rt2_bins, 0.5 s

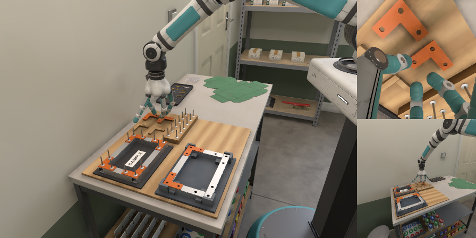R 696 -151 57, 0 0 -100, -89 45 0, 29, tips 0 -23 146, 113 -36 130, 13 18 147, -13 18 146, -111 -36 131. Base. Camera 575 779 560, 4 -87 -50, -100 -3 -3

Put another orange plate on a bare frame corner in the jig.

0 127 128 122 128 128 128 208 128 128 128 128 128 128 128 128 128 128 128 128 128 128 128 128 128 128
